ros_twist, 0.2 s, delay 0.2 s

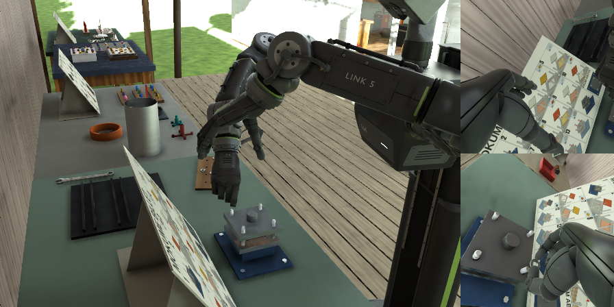R 517 128 118, 0 0 -100, 12 99 0, 5, tips 14 26 90, 15 50 91, 5 37 57, -8 34 51, -18 34 46. L 538 272 312, 0 0 -100, -94 34 0, 81, tips 13 10 103, 18 -89 104, 3 -90 105, -11 -90 102, -24 -88 86. Base. Camera 641 927 619, -13 -90 -42, -99 15 0

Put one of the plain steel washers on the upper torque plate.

right_twist: {linear: {x: 0.009, y: 0.002, z: -0.039}, angular: {x: 0.00, y: 0.00, z: 0.00}}
right_gripper: {position: 0.002}
right_thumb: {thumb_x: 0.000, thumb_y: 0.000, thumb_z: 0.000}
right_index: {index_x: 0.000, index_y: 0.000, index_z: 0.000}
right_middle: {middle_x: 0.000, middle_y: 0.000, middle_z: 0.000}
right_ring: {ring_x: 0.000, ring_y: 0.000, ring_z: 0.000}
right_little: {little_x: 0.000, little_y: 0.000, little_z: 0.000}
left_twist: {linear: {x: 0.000, y: 0.000, z: 0.000}, angular: {x: 0.00, y: 0.00, z: 0.00}}
left_gripper: {position: 0.081}
left_thumb: {thumb_x: 0.000, thumb_y: 0.000, thumb_z: 0.000}
left_index: {index_x: 0.000, index_y: 0.000, index_z: 0.000}
left_middle: {middle_x: 0.000, middle_y: 0.000, middle_z: 0.000}
left_ring: {ring_x: 0.000, ring_y: 0.000, ring_z: 0.000}
left_little: {little_x: 0.000, little_y: 0.000, little_z: 0.000}
cmd_vel: {linear: {x: 0.000, y: 0.000}, angular: {z: 0.00}}
